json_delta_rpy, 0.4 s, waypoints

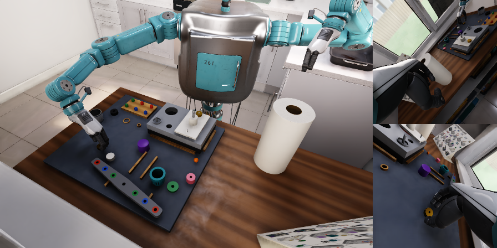R 578 -408 47, 0 0 -100, 51 86 0, 35, tips 15 22 124, 24 72 126, 7 71 125. L 330 298 280, 0 0 -100, -87 50 0, 12, tips 17 -27 106, 18 -66 108, 7 -43 74. Base. Camera 1066 -28 650, -72 -9 -68, -14 99 2

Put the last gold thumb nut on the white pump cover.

{"right": {"position": {"x": 0.3, "y": -0.5, "z": -14.5}, "rotation": {"roll": 0.0, "pitch": -0.6, "yaw": 0.2}, "thumb": {"thumb_x": 0.1, "thumb_y": 0.7, "thumb_z": -0.6}, "index": {"index_x": 0.2, "index_y": 0.1, "index_z": -0.1}, "middle": {"middle_x": 0.0, "middle_y": -0.4, "middle_z": 0.1}}, "left": {"position": {"x": 0.1, "y": 0.0, "z": 0.0}, "thumb": {"thumb_x": 0.0, "thumb_y": 0.2, "thumb_z": 0.5}, "index": {"index_x": 0.5, "index_y": 0.0, "index_z": 0.0}, "middle": {"middle_x": 0.0, "middle_y": -0.2, "middle_z": -0.5}}}
